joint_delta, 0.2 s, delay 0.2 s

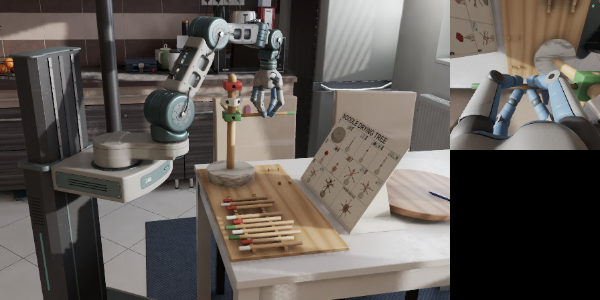R joints -17 -50 30 75 -1 75 -100, 384 462 1012, 1 1 -100, -98 22 -1, 17, tips 0 -18 156, 18 0 156, 0 18 155, -18 0 156. Torso joints 582. Base. Camera 816 -1087 1439, -34 88 -34, 93 36 1

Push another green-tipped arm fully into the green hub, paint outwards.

R536449498503500499515485t500508496i489500495m499489495r512500494 T501 B500500500
